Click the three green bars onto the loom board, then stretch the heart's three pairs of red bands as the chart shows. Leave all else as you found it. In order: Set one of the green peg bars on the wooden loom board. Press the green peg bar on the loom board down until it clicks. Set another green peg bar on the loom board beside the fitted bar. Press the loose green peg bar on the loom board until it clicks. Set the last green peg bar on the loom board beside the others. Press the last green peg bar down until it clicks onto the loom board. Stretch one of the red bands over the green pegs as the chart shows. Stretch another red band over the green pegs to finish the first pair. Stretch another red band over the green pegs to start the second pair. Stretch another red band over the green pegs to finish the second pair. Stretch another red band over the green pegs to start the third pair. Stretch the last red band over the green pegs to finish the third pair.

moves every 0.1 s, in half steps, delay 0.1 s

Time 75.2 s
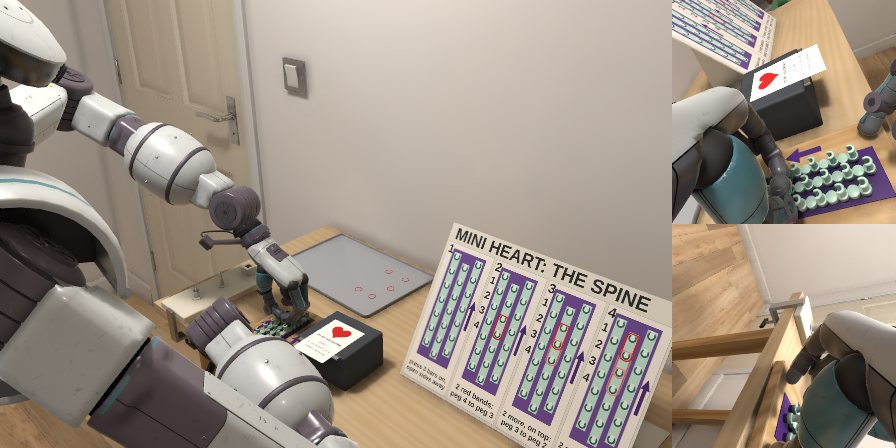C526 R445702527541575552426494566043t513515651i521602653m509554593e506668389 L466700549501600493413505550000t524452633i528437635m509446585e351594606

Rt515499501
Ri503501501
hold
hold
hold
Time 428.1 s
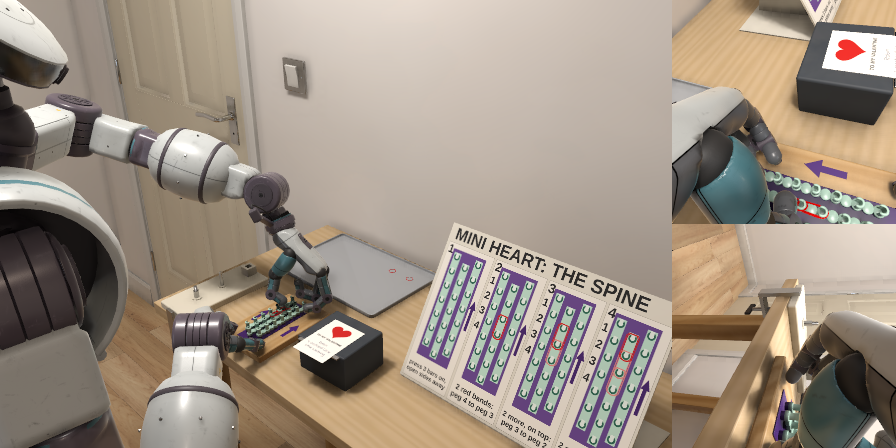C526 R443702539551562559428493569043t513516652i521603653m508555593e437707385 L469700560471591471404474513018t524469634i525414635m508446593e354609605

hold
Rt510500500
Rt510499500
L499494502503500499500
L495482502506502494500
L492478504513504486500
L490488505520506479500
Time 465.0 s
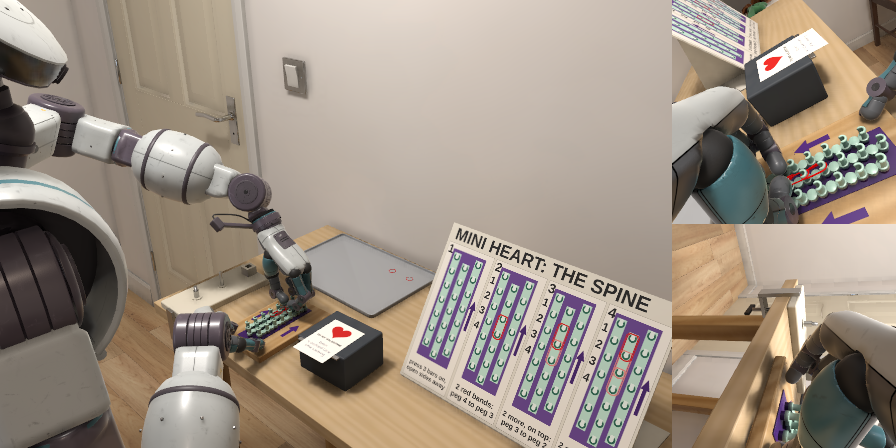C526 R443702539551562560428493569043t513515651i521603653m508555593e438707385 L467700562499600494423503564000t524454633i527429636m508446593e345609604

Lt500501501
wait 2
L502504501503500499500
Ri504496501 L501504498508500496500
hold
Lt500502502
Ri505496501
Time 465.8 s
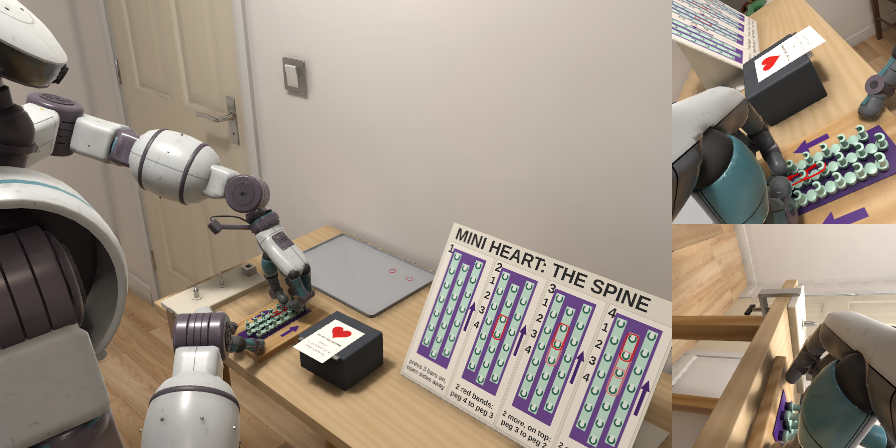C526 R443702539551562560428493569043t513515651i521603653m508555593e438707385 L467700562500600498423502564000t524454633i527429636m508446593e344608604

L501506503500500500500
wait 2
Rt512501501 Lt500497500i501504500
Lt500496500i501505500
Lt500496500i501505500
Lt500496500
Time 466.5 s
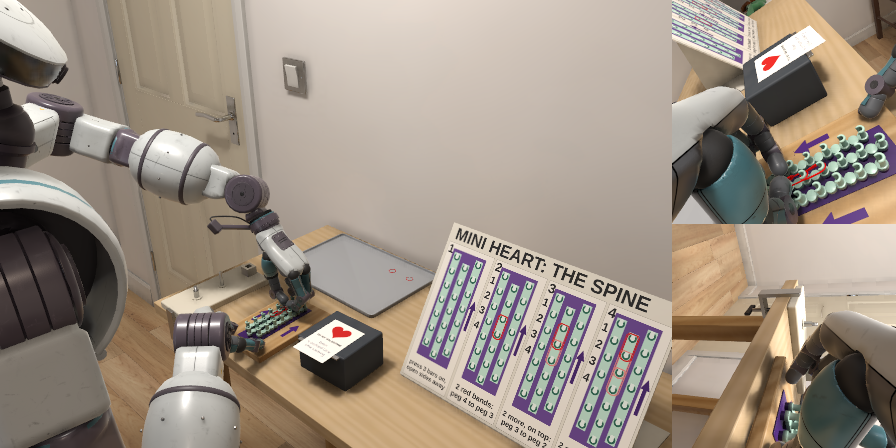C526 R443702539551562560428493569043t513515651i521603653m508555593e438707385 L467700562501600498423502564000t524452633i528432636m508446593e344608604

Lt500499499i500503498m500500499
Lt500498499i500504498m500500497
hold
Lt501497499i501504498m500500497
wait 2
Ri505496500
L501506503
hold
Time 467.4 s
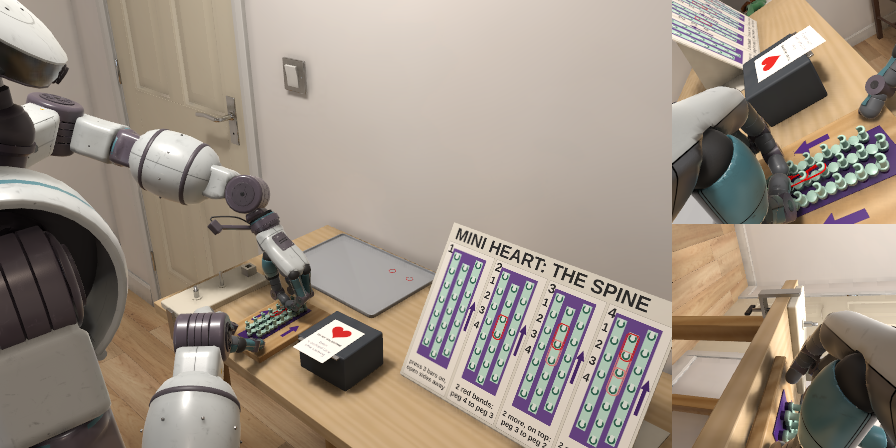C526 R443702538551562560428493569043t513515651i521603653m508555593e438707385 L467700562501600498423502564000t524451633i528434635m509446589e344608604

L502506501
hold
Lm500500499
Rt512501502
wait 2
Rt512500501i505495501 L501504503
hold
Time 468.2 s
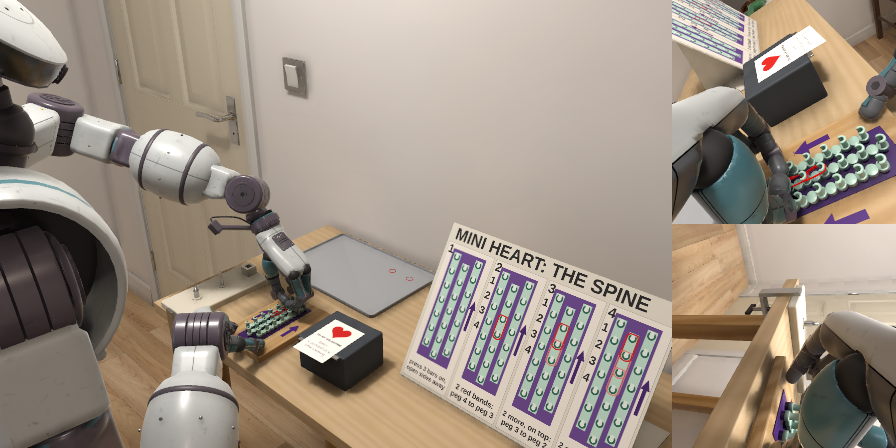C526 R443702539552562559428494569043t513516652i521603653m508555593e437707385 L467700562501600498423502564000t524451633i528435635m509446588e345608604

L504500501
L504498501i500503499
L504496501t501496498i501504498m500500499
L504496501
Lt501495497i501505497m500500499
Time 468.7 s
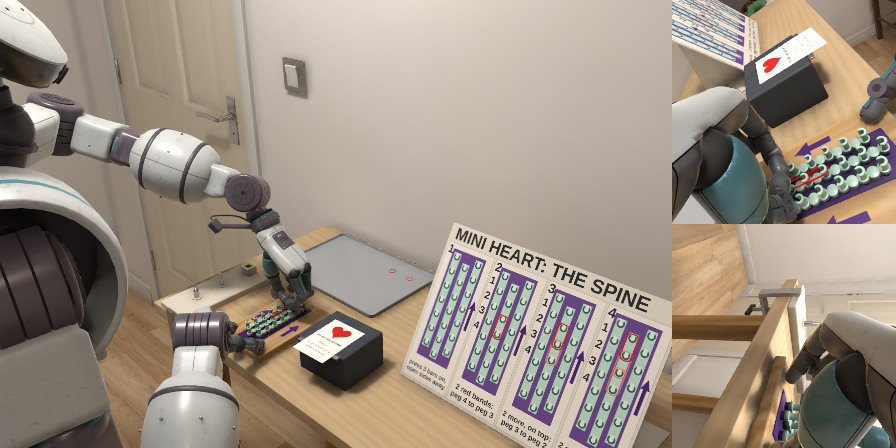C526 R443702539551562560428493569043t513515652i521603653m508555593e437707385 L467699561501600498423502564000t524450633i528435635m509446588e345608604

Lt501494497m500500499
L501502503i501506497m500500498
Rt512499501 Lt501493497
Li501507496
Rt511499500 L504502501t501492496i501508496m500500499
L504500499
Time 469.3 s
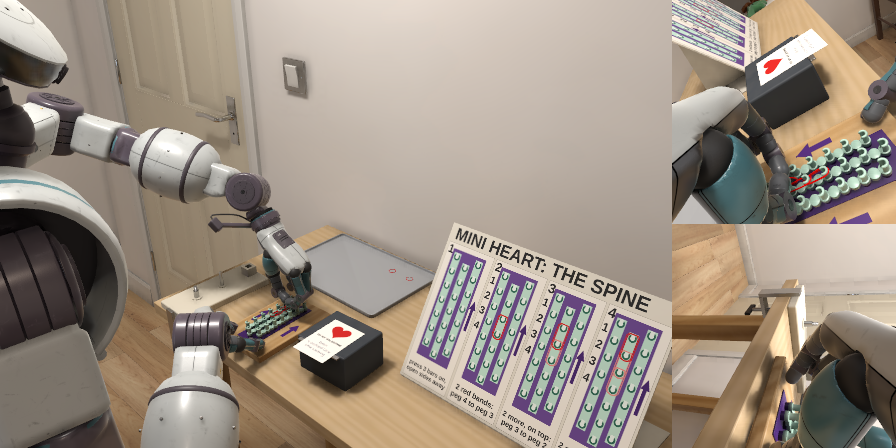C526 R443702539551562560428493569043t513515652i521603653m508555593e437707385 L467698561501600498423502564000t524450633i528436635m509446586e345608604

L504498499500498500500t501491495i501509495m500500499
L504494501498496499500t501490495i501509494m500500499
Ri506496501 L501492503496494501500i502510494m500500498
L501490503494492500500t502489495
L501488504494488500500t502489494i502511493e489488501
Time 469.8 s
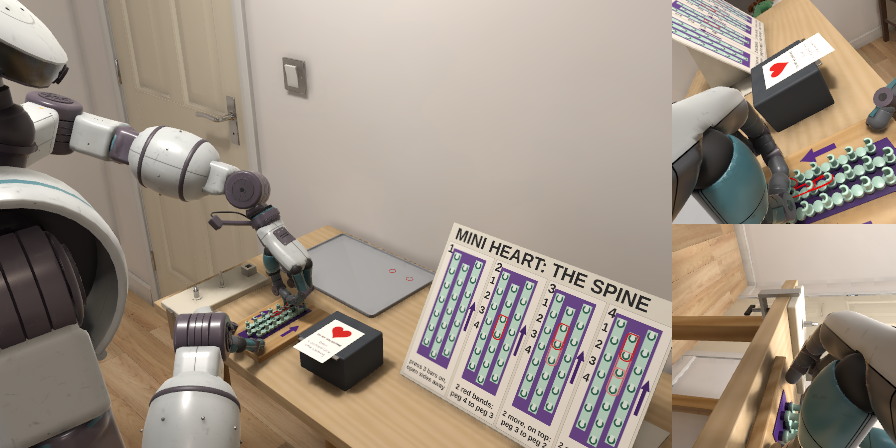C526 R443702539551562560428493569043t513515651i521603653m508555593e438707385 L468696561501600496421503561000t524450633i528436635m509446584e344607604

L498488506494488500500t502488494m500499499
Rt511500502 Li502512492
Lt501487493i499512492m500499499
Li500513492m500500499
Rt511500501 L503502503
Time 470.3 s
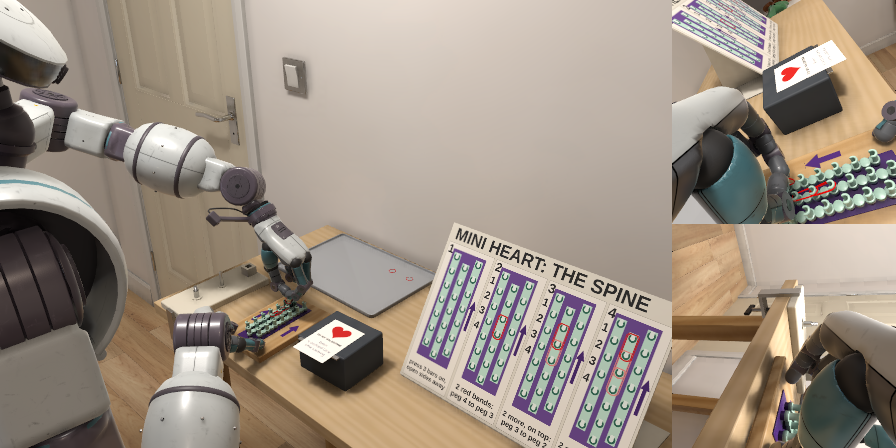C526 R443702539551562560428493569043t513515651i522603653m508555593e438707385 L467694561501600493417505556000t523449632i528436635m509445582e342606604

L501502503500498500500t504486492i503514491m500500499
L501502503i503515491m500500499
Lt504485491i503515490m500500499
L504506501500498500500m500500499
Ri505496500 L506510500498494499500t504484491i503516489m500500499
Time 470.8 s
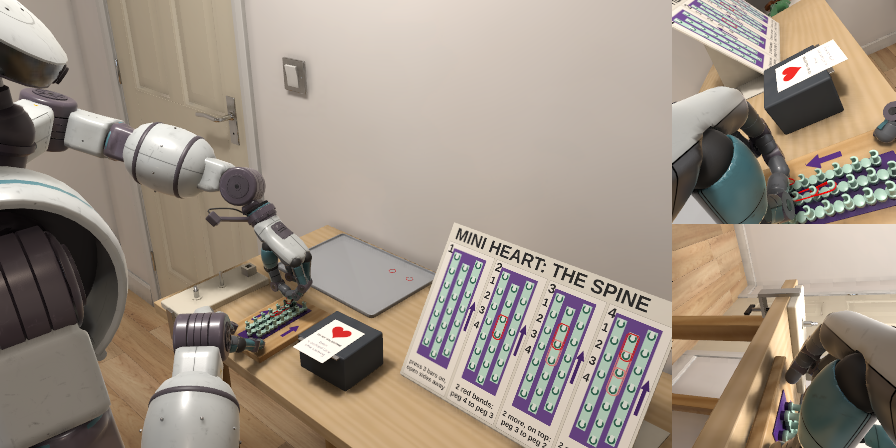C526 R443702539551562560428493569043t513515651i522603653m508555593e437707385 L468694561502600493416505555000t523449632i528436635m509445581e342606604

L504518501497494501500m500499499
L501524503m500499499
L501524504
L500520506m500500499
L495512509
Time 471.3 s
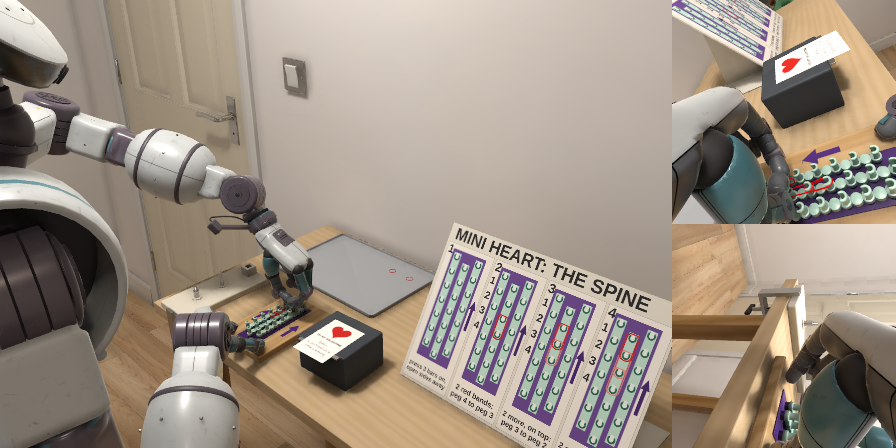C526 R443702539551562560428493569043t513515651i521603653m508555593e437707385 L468698561502600492415505552000t523449632i529436635m509444579e342607604

L490506511
L488502515
L488502515
L488504515
Ri505495501 L488504515
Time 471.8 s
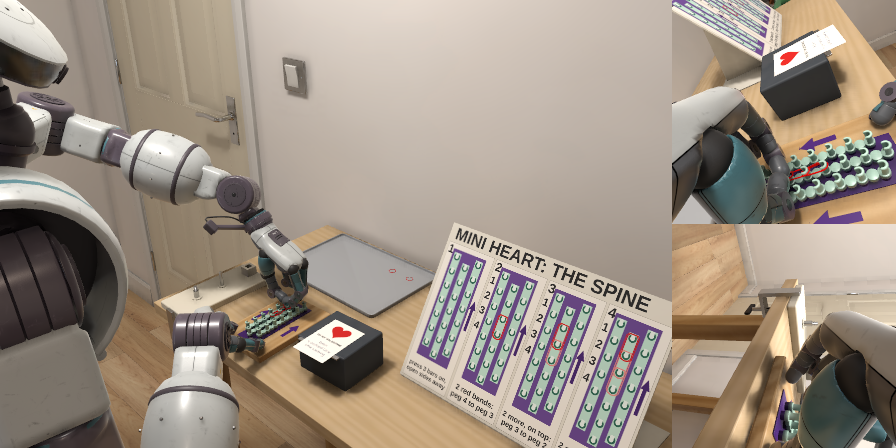C526 R443702539551562560428493569043t513515651i521603653m508555593e437707385 L465699564502600492415505552000t523449632i529436635m509444579e340607604

L490502516
L494502513
L497504509
hold
hold
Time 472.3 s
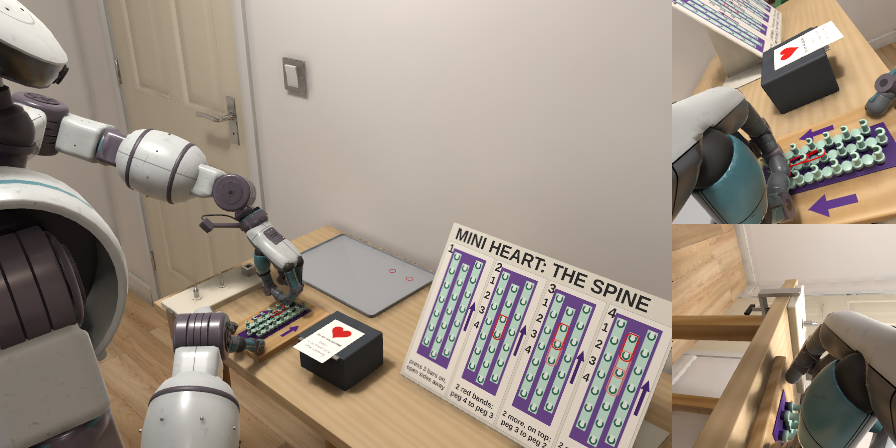C526 R443702539551562560428493569043t513515651i521603653m508555593e437707385 L463700567502600492415505552000t523449632i529436635m509444579e337607603

L500502500502500501500
L499502497
L499500491
L500500487
L501500485
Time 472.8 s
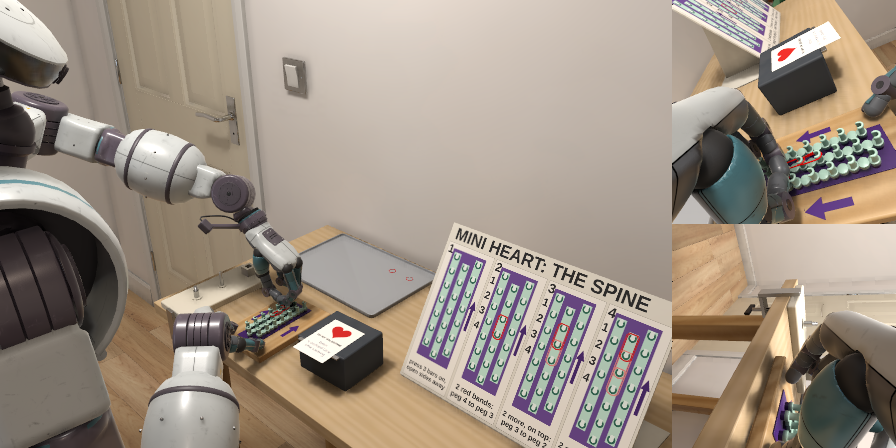C526 R443702539551562560428493569043t513515651i521603653m508555593e437707385 L462699565501600493415505552000t523449632i529436635m509444579e336607603

L501500484
L501500484e506492502
L501498484
L503496486
L501500485
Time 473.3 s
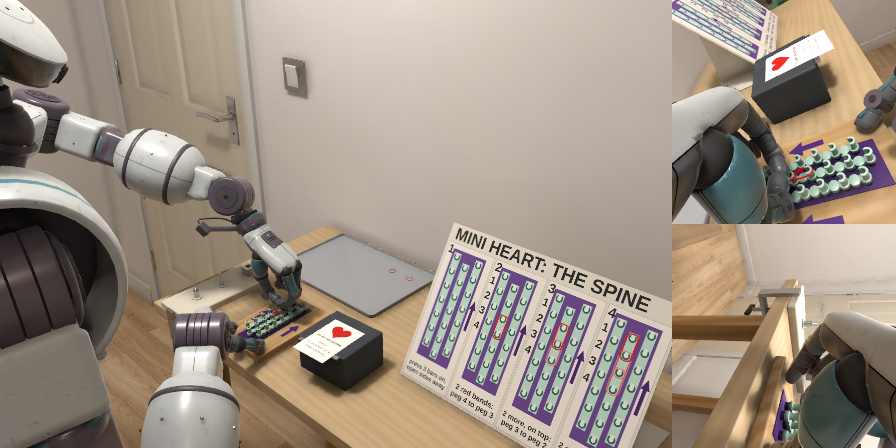C526 R443702539551562560428493569043t513515651i521603653m508555593e437707385 L462698560502600493415505552000t523449632i529436635m509444579e337606604

L501500484
L500500483
L499502485
L496504488
L496506488
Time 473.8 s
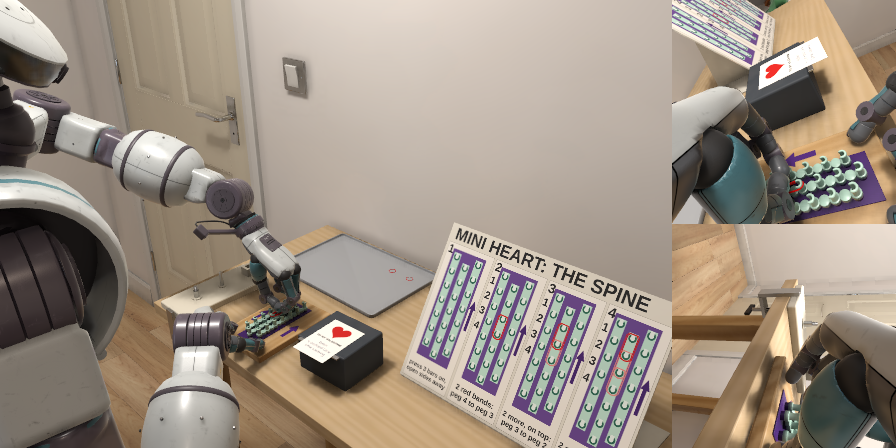C526 R443702539551562560428493569043t513515651i521603653m508555593e437707385 L462698556502600493415505552000t523449632i529436635m509444579e338606604

L495508490
Rt510500500 L498508495
L498508499
hold
hold
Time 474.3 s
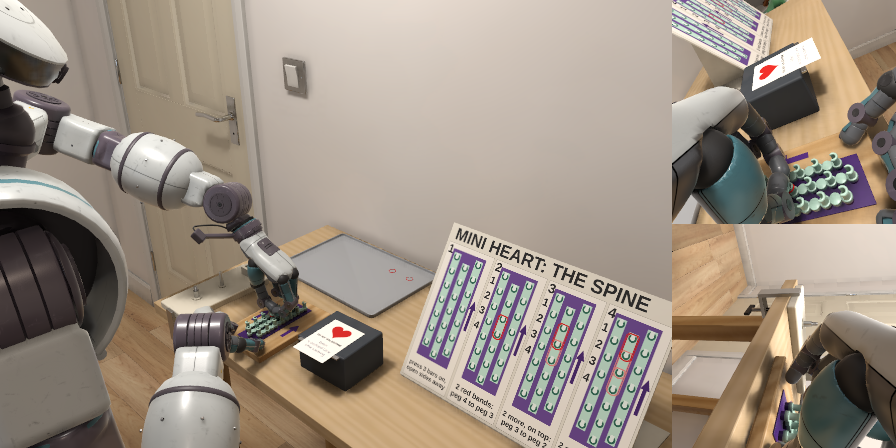C526 R443702539551562560428493569044t513515651i521603653m508555593e437707385 L461699554502600493415505552000t523449632i529436635m509444579e337606603

hold
Rt511500501 L499504504
L496504507
L492502510
Rt511501502i504496501 L492502510500498500500
L492502510500492500500
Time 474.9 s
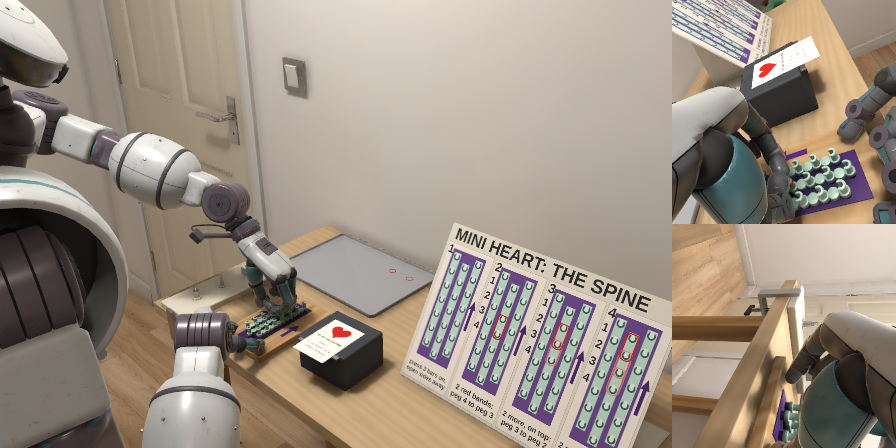C526 R443702539551562560428493569044t513515651i521603653m508555593e438707385 L460699555502600493415505552000t523449632i529436635m509444579e336606603

L492502512500484500500
Ri505496501 L492502512500478500500
L492502510500474500500
L492502510500468500500
Rt512501501 L494502511500464500500
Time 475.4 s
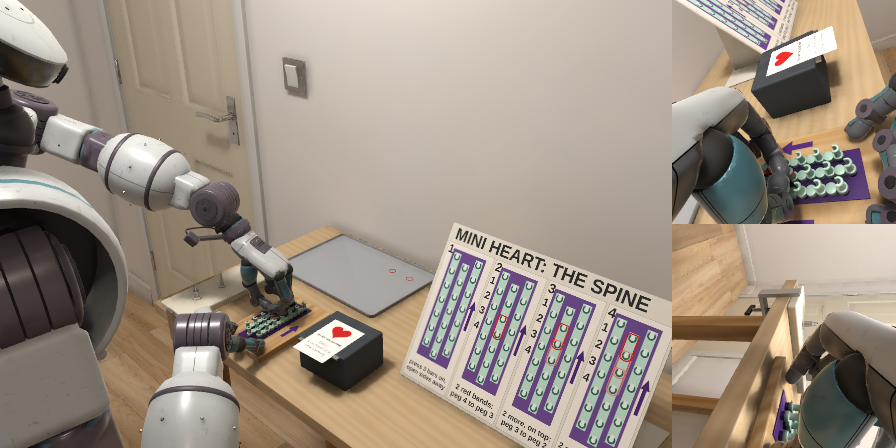C526 R443702538551562560428493569043t513515651i521603654m508555593e438707385 L457699558503600494407505535000t523449632i529436635m509444579e331606602

Rt512500501 L495502509500464500500
L499502510500464500500
Ri505496500 L499504508500462500500
L500502506500462500500
L500502506502462501500e501510498
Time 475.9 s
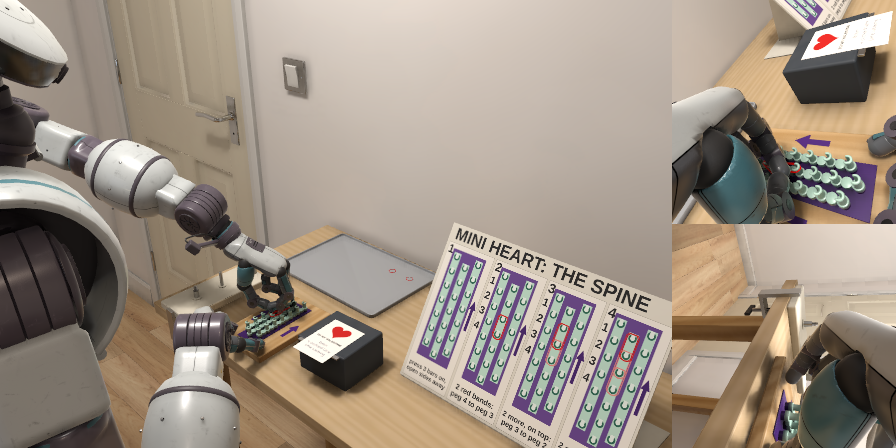C526 R443702538551562560428493569043t513516651i521603653m508555593e438707385 L457699559505600494400505501000t523449632i529436635m509444579e326608601

L502502505502464501500
L502502505500464500500
L501502504500462500500
L501502504502462501500
L502502505502462501500
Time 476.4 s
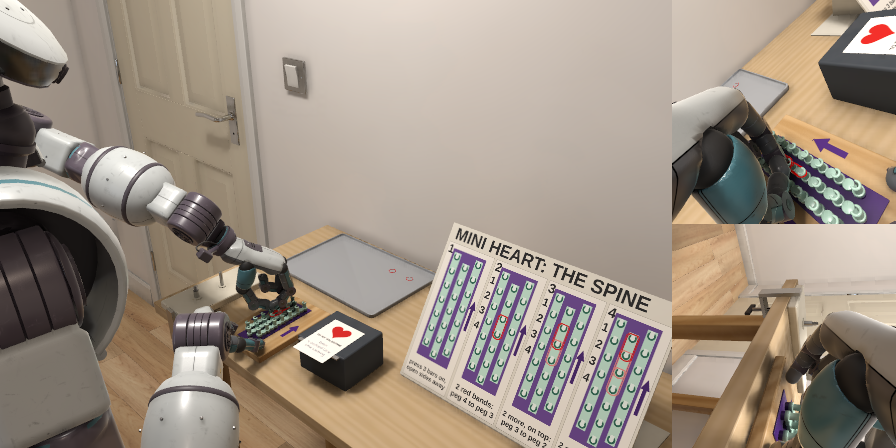C526 R443702538551562560428493569043t513515651i521603653m508555593e437707385 L457699560506600496406505467000t523449632i529436635m509444579e327612600

L503502503502462501500
L503504503502464501500
L503502503502464501500
L501502503502466501500
L501504503502478501500
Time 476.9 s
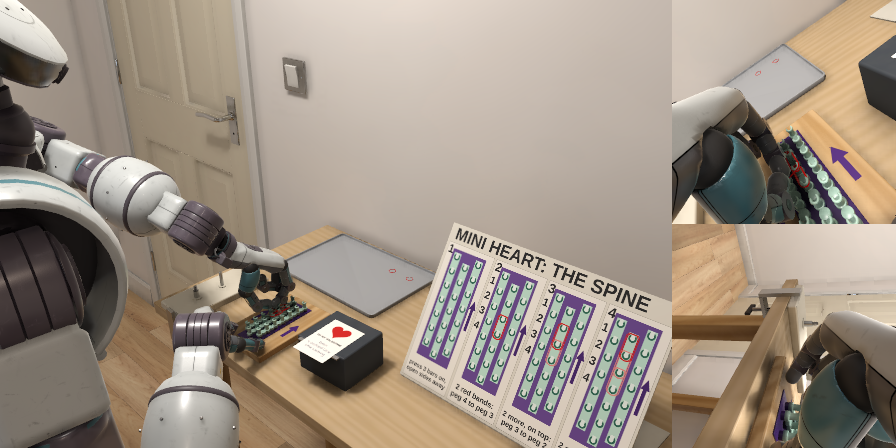C526 R443702538551562560428493569043t513515651i521603653m508555593e437707385 L457699560507600499422505437000t523449632i529436635m509444579e333618600

hold
Rt511499501
hold
L502502501
L503502497
Ri506495501 L505500491e514498503
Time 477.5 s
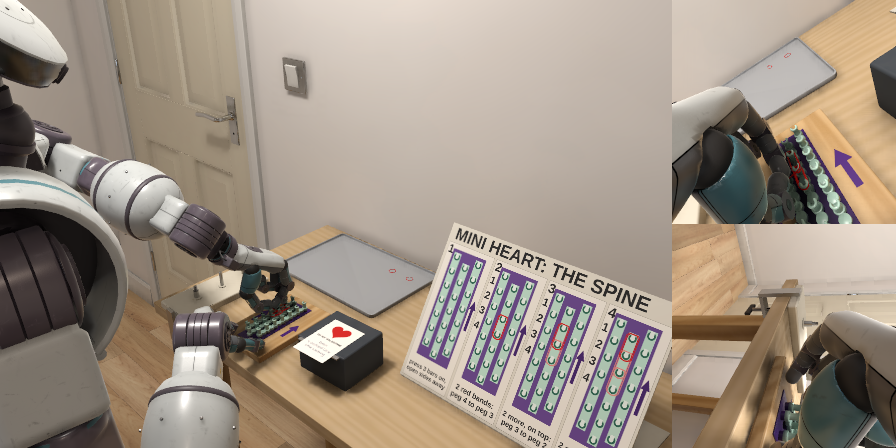C526 R443702539551562560428493569043t513515651i521603653m508555593e437707385 L458699560507600500427506432000t523449632i529436635m509444579e336621600

L508500490499496502500
L511500493499492502500
L511502499500490500500
L513502505500492500500
L513504511
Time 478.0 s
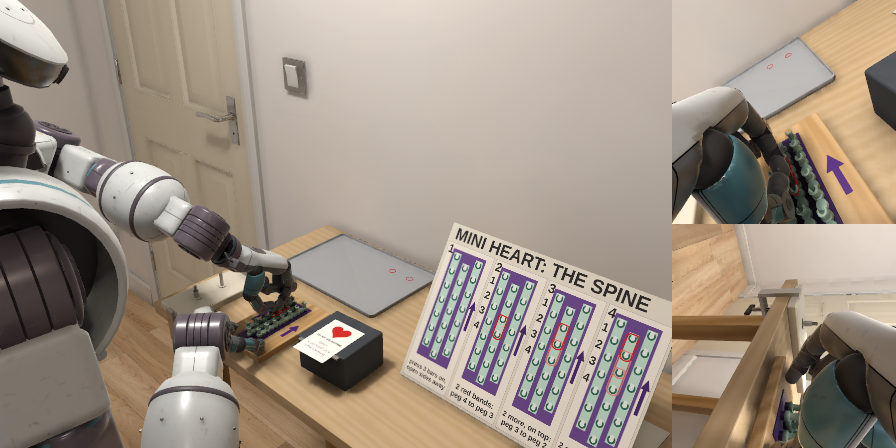C526 R443702539551562560428493569043t513515651i521603653m508555593e437707385 L460698558507600500430505429000t523449632i529436635m509444579e340622601

L516502516500498500500
L516502516
L515502512
L511502510
L509502510
